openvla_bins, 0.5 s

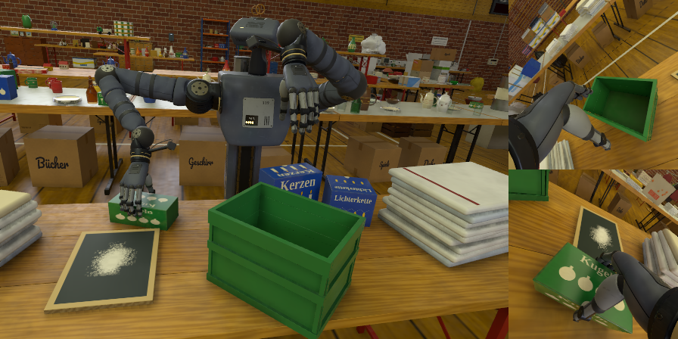R -349 114 1040, 6 93 36, -11 36 -92, 96, tips 19 -16 121, 21 96 124, 3 95 124, -13 94 122, -28 103 103. L 85 -115 788, -8 93 37, -21 -38 90, 96, tips 15 12 123, 21 -106 124, 4 -106 125, -13 -107 122, -28 -104 102. Camera 571, 7 -93 -37

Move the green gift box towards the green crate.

133 115 123 128 128 128 216 128 128 128 128 128 128 128 128 128 128 128 128 128 128 128 128 128 128 128 128 128 255 128 128 128 128 128 128 128 128 128 128 128 128 128 128 128
